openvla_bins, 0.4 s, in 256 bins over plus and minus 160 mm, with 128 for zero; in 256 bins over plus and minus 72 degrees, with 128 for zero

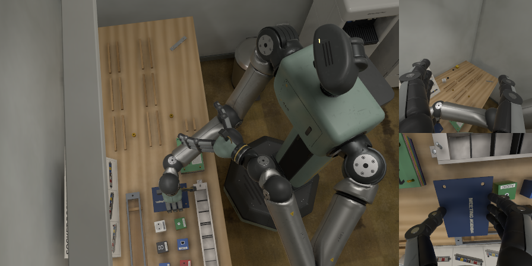R -107 263 1673, 1 34 94, 14 93 -34, 80, tips 0 -47 145, 23 50 147, 0 50 147, -23 50 147. L 5 -29 1215, -71 -55 45, 68 -71 20, 126, tips 0 76 145, 23 -74 147, 0 -74 147, -23 -74 147. Base. Camera 1758, -1 -33 -94

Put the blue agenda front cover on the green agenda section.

135 112 134 128 134 144 132 128 128 128 128 128 128 128 128 128 128 128 128 128 128 128 128 128 128 255 128 128 128 128 128 128 128 128 128 128 128 128 128 128 128
